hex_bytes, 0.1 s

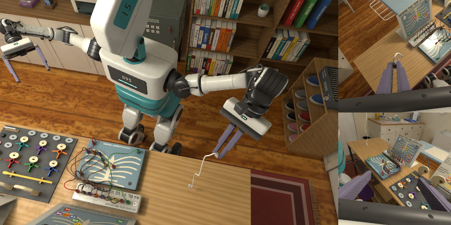R -630 793 711, 50 44 -74, -83 0 -56, 128. L 171 635 259, -35 87 -36, -72 0 70, 11. Base. Camera 1145, 2 84 53, 100 -2 0

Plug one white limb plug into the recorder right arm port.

800800800800800800000800800800800800800FFF800800800
